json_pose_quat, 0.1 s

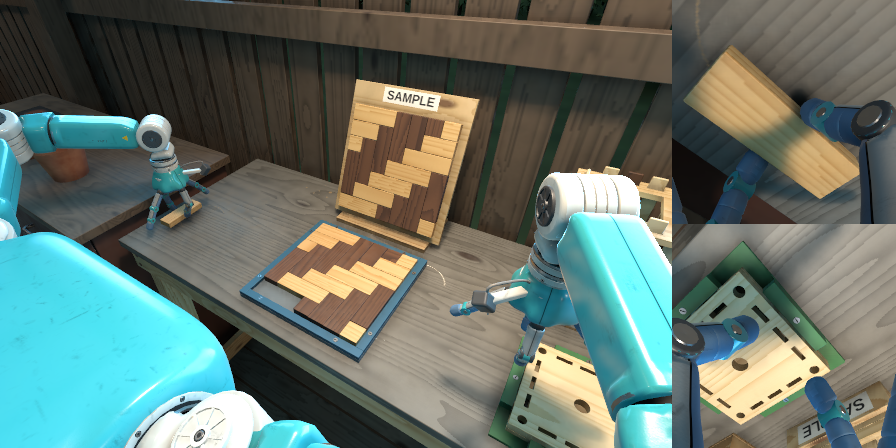R 392 -468 150, 0 1 -100, 100 8 0, 43, tips 0 -28 123, 93 0 112, 0 28 123, -94 0 110. L 450 360 27, -1 -1 -100, 4 -100 1, 32, tips 0 22 124, 91 0 112, 0 -23 123, -91 0 112. Base. Camera 4 -444 588, 65 46 -60, 55 -83 -4
{"right": {"position": [0.392, -0.468, 0.150], "rotation": [0.002, -0.679, -0.734, -0.002], "gripper": 0.043, "thumb": [0.000, -0.028, 0.123], "index": [0.093, 0.000, 0.112], "middle": [0.000, 0.028, 0.123], "ring": [-0.094, 0.000, 0.110]}, "left": {"position": [0.450, 0.360, 0.027], "rotation": [0.003, 1.000, 0.020, -0.004], "gripper": 0.032, "thumb": [0.000, 0.022, 0.124], "index": [0.091, 0.000, 0.112], "middle": [0.000, -0.023, 0.123], "ring": [-0.091, 0.000, 0.112]}, "base": [0.000, 0.000, 0.000]}

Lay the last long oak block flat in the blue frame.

{"right": {"gripper": 0.042, "index": [0.096, 0.000, 0.108], "ring": [-0.097, 0.000, 0.108]}, "left": {"position": [0.447, 0.347, 0.047], "rotation": [0.000, 0.998, 0.069, -0.003], "gripper": 0.017, "thumb": [0.000, 0.018, 0.122], "index": [0.087, 0.000, 0.116], "middle": [0.000, -0.016, 0.121], "ring": [-0.089, 0.000, 0.114]}}
